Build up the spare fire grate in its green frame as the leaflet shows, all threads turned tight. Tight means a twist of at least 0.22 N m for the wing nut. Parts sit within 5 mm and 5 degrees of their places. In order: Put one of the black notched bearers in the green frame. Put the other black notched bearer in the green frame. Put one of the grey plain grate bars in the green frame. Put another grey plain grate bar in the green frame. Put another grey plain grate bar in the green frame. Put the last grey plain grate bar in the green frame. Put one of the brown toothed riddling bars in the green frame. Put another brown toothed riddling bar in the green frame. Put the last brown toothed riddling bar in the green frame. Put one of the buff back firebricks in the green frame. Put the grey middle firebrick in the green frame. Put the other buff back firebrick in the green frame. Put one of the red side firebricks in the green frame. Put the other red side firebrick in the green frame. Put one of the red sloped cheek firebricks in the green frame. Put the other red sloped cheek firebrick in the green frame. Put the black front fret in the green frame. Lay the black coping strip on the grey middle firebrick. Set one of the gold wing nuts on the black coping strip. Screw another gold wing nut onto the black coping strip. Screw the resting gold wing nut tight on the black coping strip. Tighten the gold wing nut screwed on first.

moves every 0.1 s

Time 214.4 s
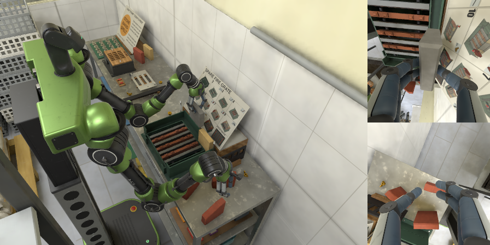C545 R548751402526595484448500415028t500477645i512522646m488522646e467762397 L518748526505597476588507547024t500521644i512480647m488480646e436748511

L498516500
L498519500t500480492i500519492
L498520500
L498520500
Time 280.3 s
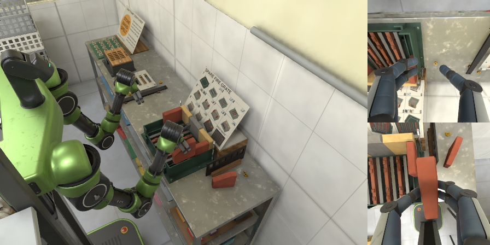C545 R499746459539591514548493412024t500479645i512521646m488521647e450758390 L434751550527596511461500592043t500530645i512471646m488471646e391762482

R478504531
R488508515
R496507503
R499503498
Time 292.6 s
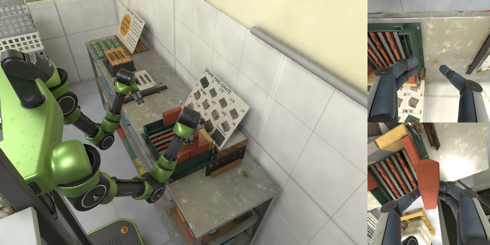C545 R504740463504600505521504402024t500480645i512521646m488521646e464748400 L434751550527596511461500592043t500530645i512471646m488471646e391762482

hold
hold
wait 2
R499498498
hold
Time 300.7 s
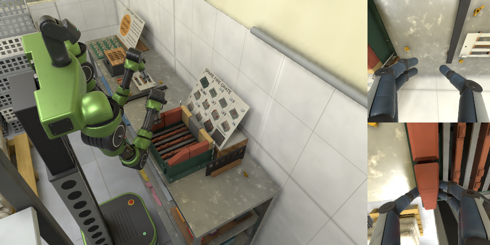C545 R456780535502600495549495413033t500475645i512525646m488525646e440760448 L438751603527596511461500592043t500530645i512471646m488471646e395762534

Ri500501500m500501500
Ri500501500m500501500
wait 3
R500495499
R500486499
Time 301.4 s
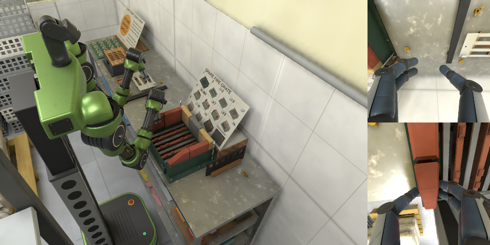C545 R456780535502600495549495413036t500473645i512526646m488526646e440760448 L438751603527596511461500592043t500530645i512471646m488471646e395762534

R502472497500498500500t500505500i500492500m500492500
R505456495500495500500i500491500m500491500
R515453490501487500500t500505500i500496500m500496500
R527461482502478500500t500505500i500496500m500495500
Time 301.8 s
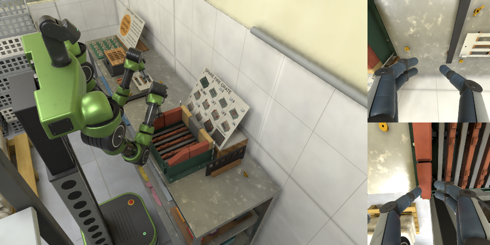C545 R459766534503600496557495418025t500478645i512519646m488519646e442757452 L438751603527596511461500592043t500530645i512471646m488471646e395762534

R538474474507472499500t500505500i500497500
R545483469516472498500t500502500i500498500m500498500
R549488466524476496500t500507497i500494498m500494498
R550491464528479493500t500502500i500499500m500499500
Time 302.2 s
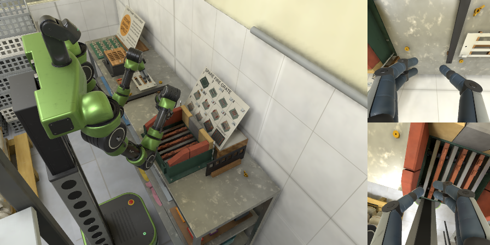C545 R475761524504598517580507440015t500483644i512515646m488515646e449758447 L438751603527596511461500592043t500530645i512471646m488471646e395762534

R549493464527481489500t500506498i500496499m500496499
R547494466525484484500t500498501i500502501m500502501
R544496469521486479500t500498501
R539497472517487474500i500502501
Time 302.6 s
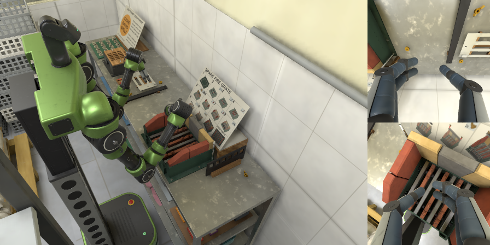C545 R491758514516587547591506459016t500483645i512516646m488516646e450763433 L438751602527596511461500592043t500530645i512471646m488471646e395762534

R534498475512488470500
R529498478507488467500
R525498481503488466500
R522499484499488465500
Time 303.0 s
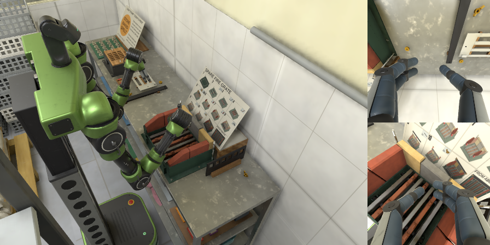C545 R502758507539572558592473472017t500483645i512517647m488516646e445765426 L438751602527596511461500592043t500530645i512471646m488471646e395762534

R519499486495487465500
R517500488492487466500
R515499489489486467500
R513500490486486468500
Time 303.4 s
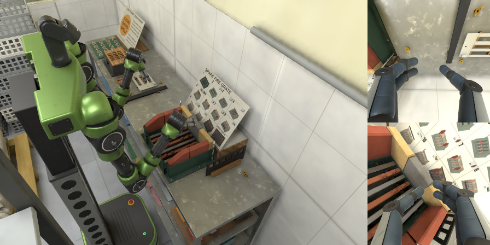C545 R509757503555558560577437490017t500483645i512517647m488516646e441766422 L438751602527596511461500592043t500530645i512471646m488471646e395762534

R512499491484486469500
R512499491483486470500
R512499491481486472500
R512499491478485473500
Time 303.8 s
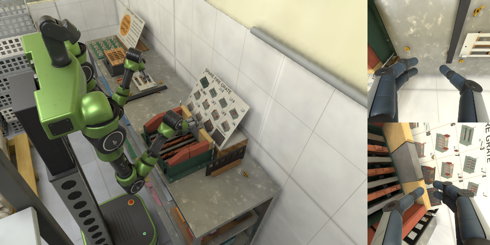C545 R514757501564549559550415516017t500483645i512517647m488516646e438767421 L438751602527596511461500592043t500530645i512471646m488471646e395762534

R512499491476485475500
R512499491475485476500
R512499491474485478500
R513499491472485480500
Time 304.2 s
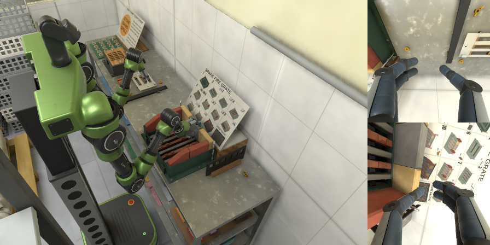C545 R518757498567548557519415549017t500483645i512517647m488516646e438767422 L438751602527596511461500592043t500530645i512471646m488471646e395762534

R514498491470486483500
R514498491469486485500
R516498490468486487500
R517498489468486489500
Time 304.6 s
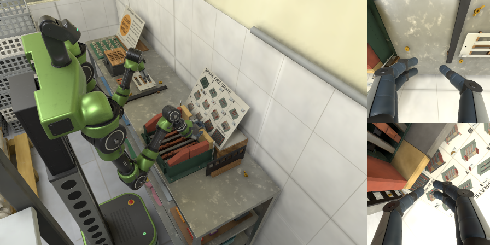C545 R523757495566556550494437578017t500483645i512517647m488516646e441766426 L438751603527596511461500592043t500530645i512471646m488471646e395762534

R520498487467486493500
R523498486466486496500
R527498483467486501500
R531499482468486505500
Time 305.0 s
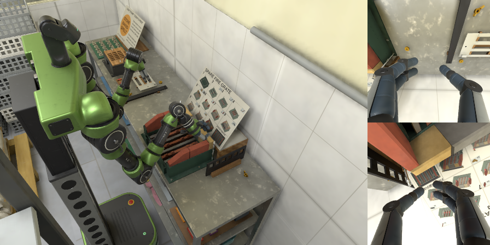C545 R530757491562568538479468592017t500483645i512517647m488516646e446764432 L438751602527596511461500592043t500530645i512471646m488471646e395762534

R535499479471486510500
R540499477473485514500
R544500474477484519500
R548501471481482523500
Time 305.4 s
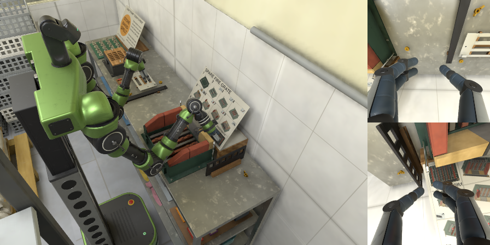C545 R545757482542588521462496593017t500483645i512517647m488516646e460758440 L438751603527596511461500592043t500530645i512471646m488471646e395762534

R547507472486483527500
R542515474491485528500
R531527480495490524500
R517538488498495515500
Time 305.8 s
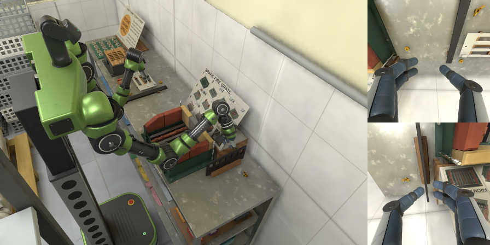C545 R558762475512598515450493586017t500483645i512517647m488516646e478748442 L438751602527596511461500592043t500530645i512471646m488471646e395762534

R505539495499499507500
R499532499
R498519499
R499510500
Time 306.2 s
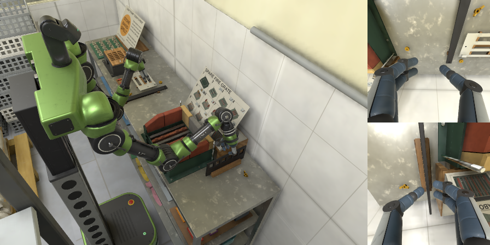C545 R559774474505599514450490586017t500483645i512517647m488516646e478749440 L438751602527596511461500592043t500530645i512471646m488471646e395762534

hold
hold
R499499499
hold
R499501498
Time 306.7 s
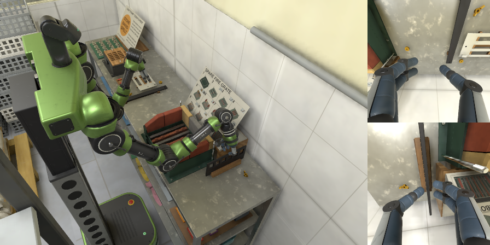C545 R559775474505599514450491586017t500483645i512517647m488516646e477749440 L438751602527596511461500592043t500530645i512471646m488471646e395762534

R499505497501500500500
R499512497
R499519497
R499523498
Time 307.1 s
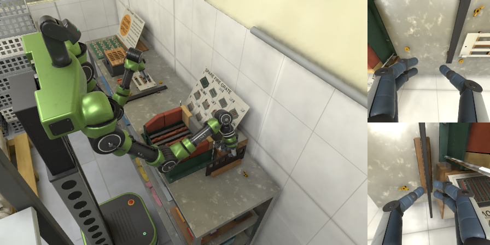C545 R559778473505599515450490586017t500483645i512517647m488516646e476750439 L438751602527596511461500592043t500530645i512471646m488471646e395762534

R499523498
R500519499
R499514499
R499508499t500501500i500499500m500499500
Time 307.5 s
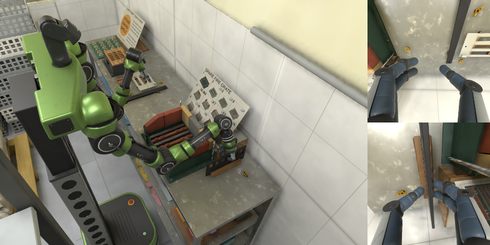C545 R559786473505599515450490586017t500483645i512517647m488516646e475751438 L438751602527596511461500592043t500530645i512471646m488471646e395762534

R498503500t500507497i500495498m500495498
Rt500502500i500499500m500499500
Rt500507497i500494498m500495498
Rt500499502i500499501m500499501
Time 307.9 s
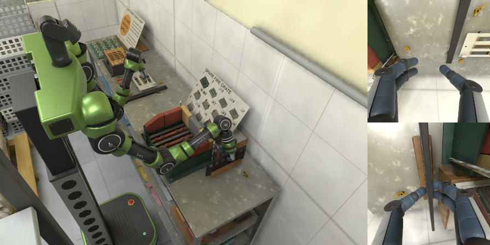C545 R559787473505599515450490586008t500488644i512513645m488513645e474751438 L438751602527596511461500592043t500530645i512471646m488471646e395762534

Rt500502501i500497501m500497501
Ri500498501
Rt500504501i500496501m500496501
Rt500504500i500495500m500495500
Rt500499500i500495500m500499500
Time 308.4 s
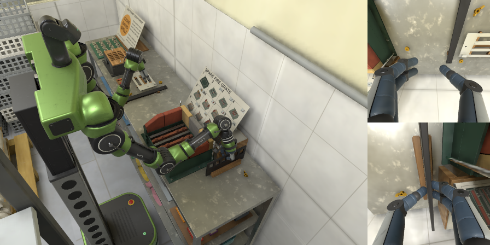C545 R559787473505599515450490586005t500489646i512510647m488511647e474751438 L438751602527596511461500592043t500530645i512471646m488471646e395762534

Rt500502499i500498499m500497499
Rt500511495i500493496m500491496
Rt500520491i500488494m500486494
Rt500520490i500486494m500484493
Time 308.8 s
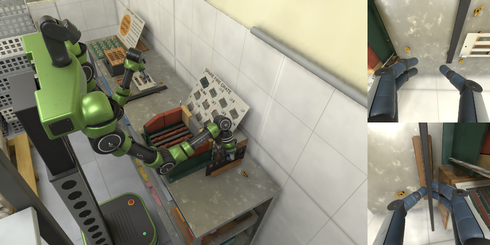C545 R559787473505599515450490586002t500490645i512508646m488510647e474751438 L438751602527596511461500592043t500530645i512471646m488471646e395762534

Ri500486494
Rm500483492
Ri500486493
Rt500519490
Rt500520489i500485492m500482491
Rm500481491
hold
Ri500485493
hold
R500498500
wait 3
R500496500 L499497499
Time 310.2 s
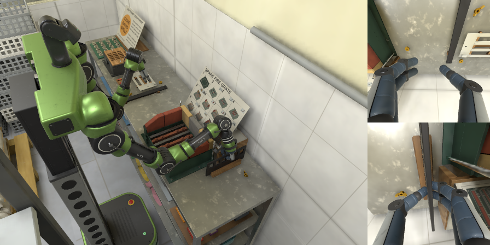C545 R559787473505599515449490586000t500491645i512507646m488510647e474751438 L438751602527596511461500592043t500530645i512471646m488471646e395762534

R500491500e501492500 L499492499e501492501
R500482500e501484500 L499484499e501484500
R499472499e501476501 L499475500e501476501
R498462499e503472501 L498468499e503472504
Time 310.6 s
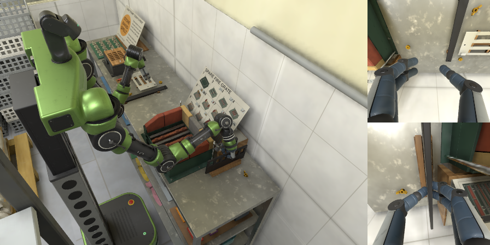C545 R560782474505599515449490586000t500491645i512508646m488510647e474748438 L438745603527596511461500592043t500530645i512471646m488471646e395758535

R497458498e503471501 L497468499e503472503
R498460499e504471502 L497470499e502472502
R499465499e503471501 L498474499e501473500
R500468499e503472501 L499474499e501473500
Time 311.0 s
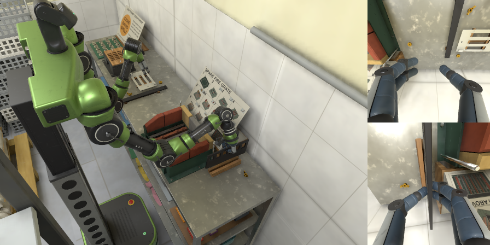C545 R559771473505599515450490586000t500491645i512508647m488510647e475738438 L438735602527596511461500592043t500530645i512471646m488471646e396748535

R499469499e502472501 L499474499e501474500
R499469499e502472501 L498473499e501474501
R498469499e502473501 L498473499e501474501
R498473499e501474500 L498477499e499475499
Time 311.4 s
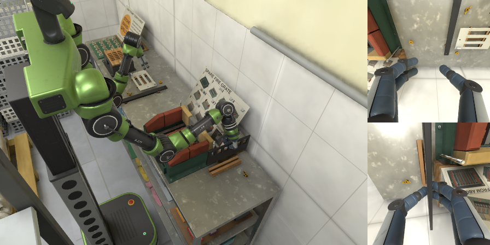C545 R559762473505599515450490586000t500491645i512508647m488510647e475729438 L438726602527596511461500592043t500530645i512471646m488471646e396739535

R498479499e501477500 L498484499e498479496
hold
hold
hold
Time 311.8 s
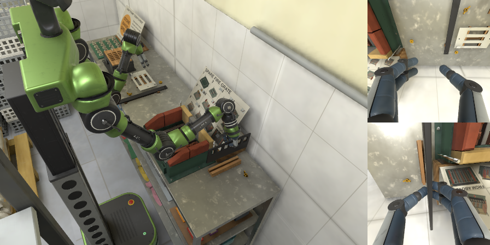C545 R559759473505599515450490586000t500491645i512508647m488510647e474724438 L438723602527596511461500592043t500530645i512471646m488471646e395734534

hold
hold
hold
R498489499 L495502503499500501500
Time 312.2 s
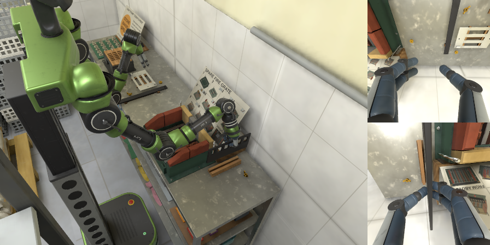C545 R559759473505599515450490586000t500491645i512508647m488510647e474724438 L438723602527596511461500592043t500530645i512471646m488471646e395734534

R498484499 L493507508499499502500t500501500i500499500m500499500
R498474499 L489516516497498504500
R499466499 L486523521497497505500
R499460499 L483528524496497506500
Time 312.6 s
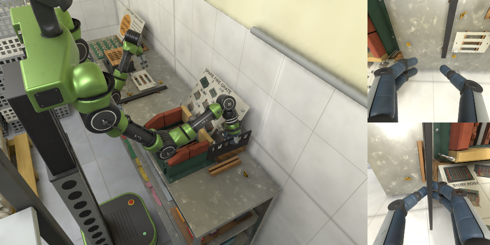C545 R559752473505599515450490586000t500491645i512508647m488510647e476723439 L435729608522597508459502591044t500531645i512470646m488470646e394734535

R499456500 L483531524496497506500
R498455499501499499500 L484532522496497506500
R497455499501499498500t500519490i500484492m500481490 L486532521496498506500
R497455499501497495500 L487531518497498505500
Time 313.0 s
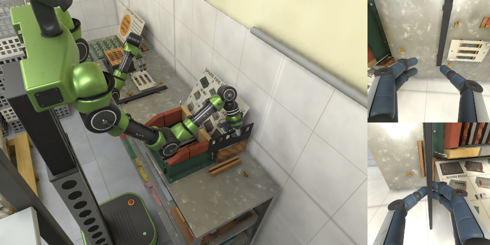C545 R559739473507599516449490585000t500491645i512508646m488510647e479720440 L430741616515599503456503590044t500531645i512470646m488470646e392734537

R497456499501496493500 L488531517497498505500
R497456499500495491500 L488531515498498504500
R497456499500495491500 L489532514498499504500
R497455498500495491500 L490532513498499503500
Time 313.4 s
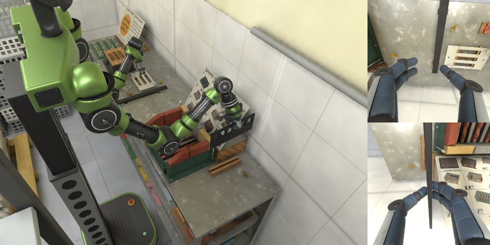C545 R559725473515597516443495582000t500491645i512508646m488510647e479719442 L426752621510600500454504589044t500531645i512470646m488470646e391734537

R496456498500495491500 L491532512498499503500
R489459499499493491500 L492532511498499502500
R479463501497491492500 L492532509499499502500
R466472503496487493500 L493532508499499502500
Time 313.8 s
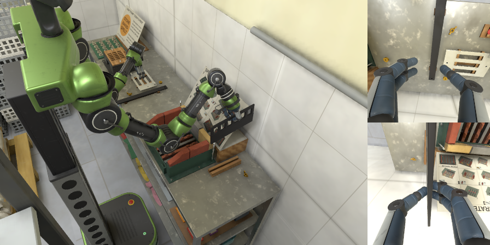C545 R557714474523596516437502578000t500491645i512508646m488509647e479719444 L424762625507600498453505588044t500531645i512470646m488470646e390734538

R457480504496485495500 L493531507499499502500
R447489505496482496500 L494531507499499502500
R440495505495480497500 L494531506
R433501506494477498500 L495532505500500501500
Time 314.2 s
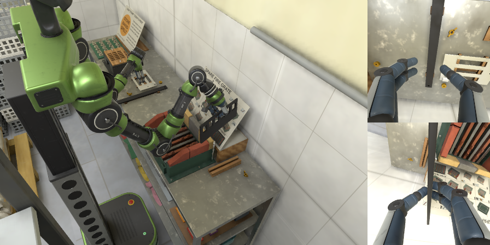C545 R538710476525595516421510561000t500491645i512508647m488509647e469725443 L422775628504600496452505587044t500531645i512470646m488470646e390734538

R428506506494475499500 L496532503500500501500
R426511506495473501500 L496532502499500501500
R426514506495472503500 L497531502
R428518507495472504500 L497531501
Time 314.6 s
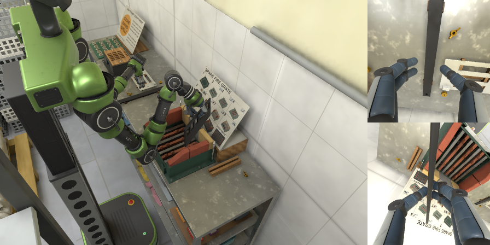C545 R513715478519597517406513533000t500491645i512508647m488509647e454733438 L421786629503600495452506587044t500531645i512470646m488470646e390734539

R429522507495472506500t500518491i500483491 L498531501
R431526507494471508500 L499528500
R432530506493471510500 L499523499
R435534506492471512500 L499516499
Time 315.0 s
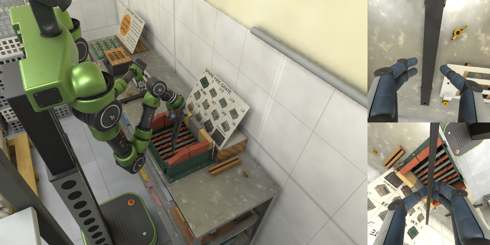C545 R493724481508599514400507503000t500491645i512508647m488509646e441738429 L421795630503600495452506587044t500531645i512470646m488470646e390734539

R438538506491472513500 L499511498
R442543506490473512500
R446549506491474510500
R452555505494476506500
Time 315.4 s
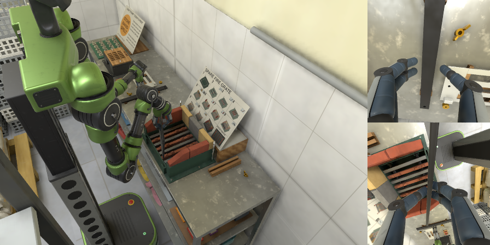C545 R470742483491600501406492468000t500491645i512508647m488509646e432740418 L421798630503600495452506587044t500531645i512470646m488470646e390734539

R460559503497479503500
R471557501499484501500
R481551499499490501500
R490538499500495501500
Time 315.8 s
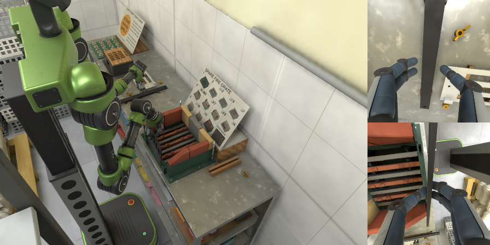C545 R461761484490599497413490452000t500491645i512508647m488509646e426740404 L421798629503600495452506587044t500531645i512470646m488470646e390734539

R496525499
R499511499
hold
L499499499
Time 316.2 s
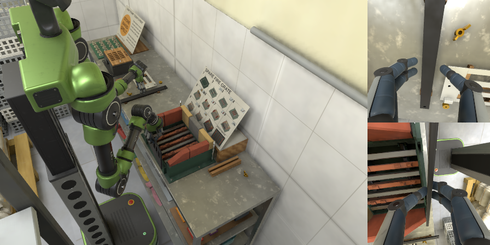C545 R460767484490599498413490451000t500491645i512508647m488509646e425740400 L421798630503600495452506587044t500531645i512470646m488470646e390734539

R499496498
hold
hold
hold
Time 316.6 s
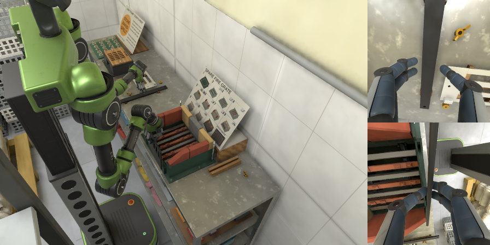C545 R460767484489599498413490451000t500491645i512508647m488509646e425740400 L421798630503600495452506587044t500531645i512470646m488470646e390734539

Ri500482490m500482491 L500499499
hold
R500496498 L500499499
hold
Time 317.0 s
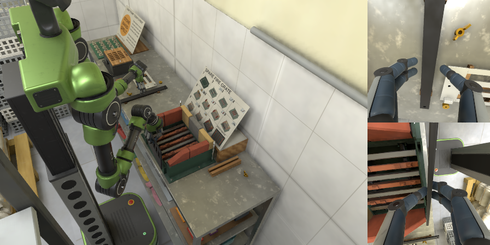C545 R460767484489599498413490451000t500491645i512508647m488509646e425740400 L421798630503600495452506587044t500531645i512470646m488470646e390734539

hold
R499496499
hold
R500495499502499500500
R501495498506497500500
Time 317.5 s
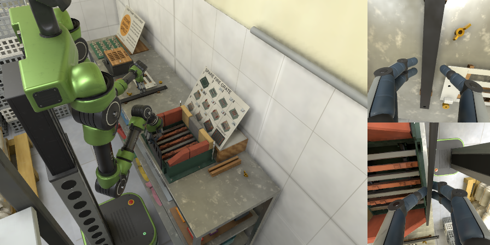C545 R460767484489599498413490451000t500491645i512508647m488509646e425740400 L421798630503600495452506587044t500531645i512470646m488470646e390734539

R503495497512494500500
R505495496517492501500
R505494495517492501500
R504493496513494501500
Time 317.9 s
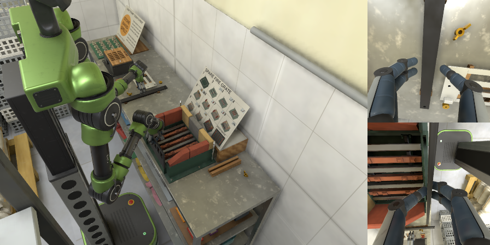C545 R462767484488598513418498443000t500491645i512508647m488509646e420738391 L421798630503600495452506587044t500531645i512470646m488470646e390734539

R502493497508496500500
hold
hold
R499495499
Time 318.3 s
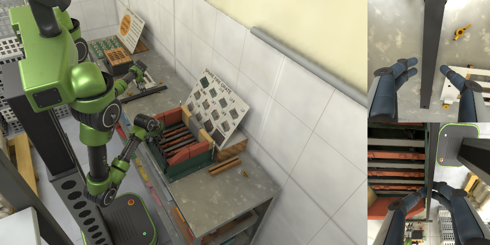C545 R463766484487597520420502440000t500491645i512508646m488509646e417737389 L421798630503600495452506587044t500531645i512470646m488470646e390734539

hold
hold
hold
R498502498500500499500
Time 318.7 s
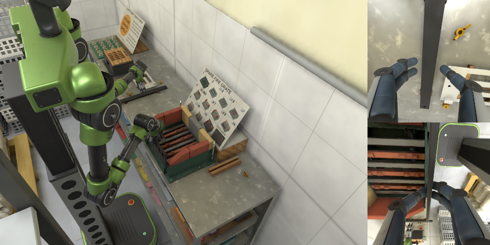C545 R462766484487597520420502440000t500491645i512508646m488509646e417737389 L421798630503600495452506587044t500531645i512470646m488470646e390734539

R498508499500500498500
R498513499
R500512499
R503507501
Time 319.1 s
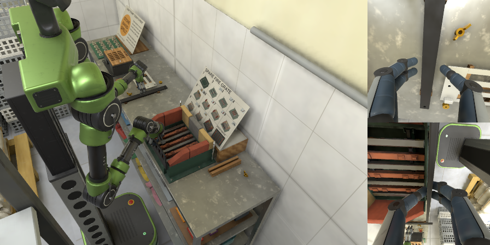C545 R462771484489597519420503440000t500491645i512508646m488509646e417737387 L421798630503600495452506587044t500531645i512470646m488470646e390734539

R505502503
R503497505
R499496506
R493495510
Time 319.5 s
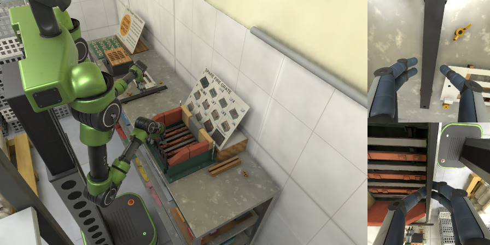C545 R463773486489597519420503440000t500491645i512508647m488508646e417737389 L421798630503600495452506587044t500531645i512470646m488470646e390734539

R490495515
R489496518501500500500
R489498517503500501500
R493502510505500502500m500483492
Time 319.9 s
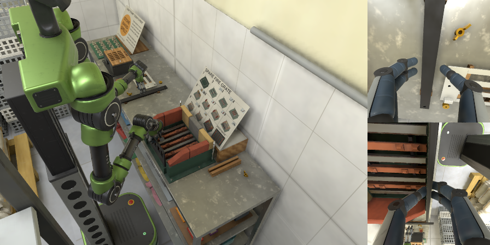C545 R460773492489597520420503440000t500491645i512508647m488508646e421738391 L421798630503600495452506587044t500531645i512470646m488470646e390734539

R497506502506500503500 L500500498
R500510495506500503500 L501504497500499501500
R501513493505500503500 L502510496
R501512493 L502517497
